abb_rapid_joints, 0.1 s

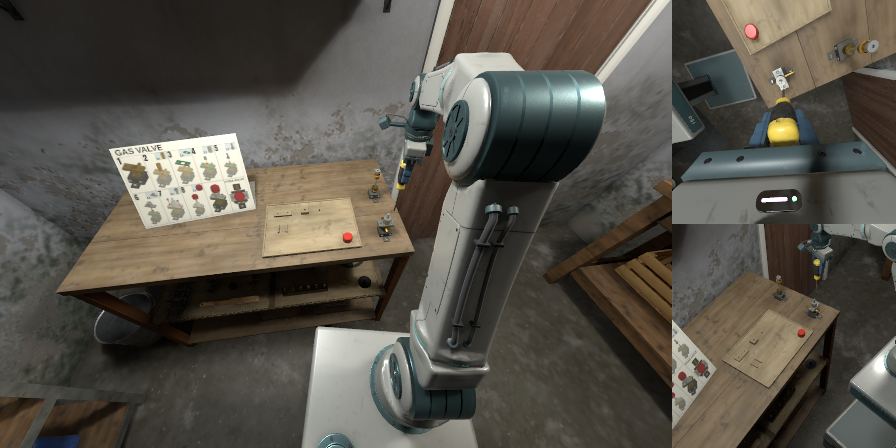R joints -5 18 -8 92 2 70 -85, 555 -14 275, 0 0 -100, 99 -15 0, 33. Torso joints 524. Camera 1 155 691, 64 5 -77, 7 -100 0
MoveAbsJ [-4.5,18.2,-7.7,92.2,2.4,70.0,-85.1], vmax, fine, tool0;
g_MoveTo 32.5;
Set_torso [523.6];

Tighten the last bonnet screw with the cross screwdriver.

MoveAbsJ [-0.1,18.6,-2.7,93.3,0.7,68.2,-113.1], vmax, fine, tool0;
g_MoveTo 23.3;
